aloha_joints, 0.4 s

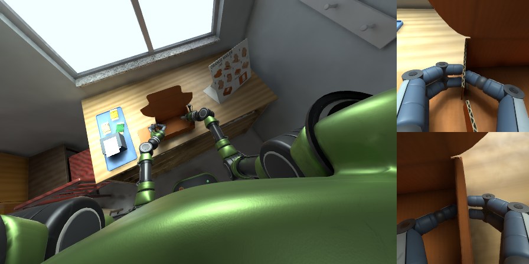R joints -5 3 83 52 -58 57, 611 -95 802, 64 9 -76, 10 -99 -3, 11, tips 0 -14 127, 12 13 130, -12 14 130. L joints -3 -9 86 75 -38 17, 583 137 820, 91 1 -40, -1 -100 -4, 0, tips 0 9 130, 12 -7 129, -12 -6 130. Torso joints 663. Base. Camera 87 -16 1646, 39 -12 -91, -29 -96 0
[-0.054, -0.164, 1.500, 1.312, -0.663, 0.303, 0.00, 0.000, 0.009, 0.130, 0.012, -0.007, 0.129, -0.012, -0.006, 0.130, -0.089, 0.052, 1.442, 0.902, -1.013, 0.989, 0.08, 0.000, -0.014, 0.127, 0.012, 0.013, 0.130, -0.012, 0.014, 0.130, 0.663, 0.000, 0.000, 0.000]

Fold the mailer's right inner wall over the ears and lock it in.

[-0.050, -0.163, 1.471, 1.383, -0.662, 0.194, 0.00, 0.000, 0.004, 0.128, 0.012, -0.002, 0.126, -0.012, -0.003, 0.129, -0.066, 0.047, 1.422, 0.969, -1.017, 0.889, 0.00, 0.000, -0.003, 0.119, 0.012, 0.001, 0.124, -0.012, 0.001, 0.124, 0.663, 0.000, 0.000, 0.000]
